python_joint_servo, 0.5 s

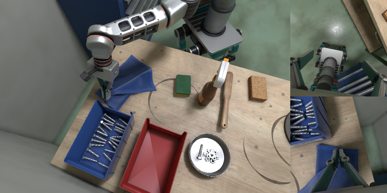R joints 84 37 88 50 84 91 -69, 431 -934 35, 23 -25 -94, -73 -69 0, 4. L joints 116 6 -85 92 -105 118 -131, 417 -39 251, 0 0 -100, 0 -100 0, 144. Torso joints 293. Camera 782 -880 709, -37 13 -92, 40 91 -3
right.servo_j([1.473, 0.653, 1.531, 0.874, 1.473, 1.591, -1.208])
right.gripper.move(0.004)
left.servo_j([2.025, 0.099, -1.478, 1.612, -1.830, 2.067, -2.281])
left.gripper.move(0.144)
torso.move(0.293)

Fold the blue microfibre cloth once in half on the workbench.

right.servo_j([1.481, 0.683, 1.535, 0.884, 1.467, 1.606, -1.255])
right.gripper.move(0.000)
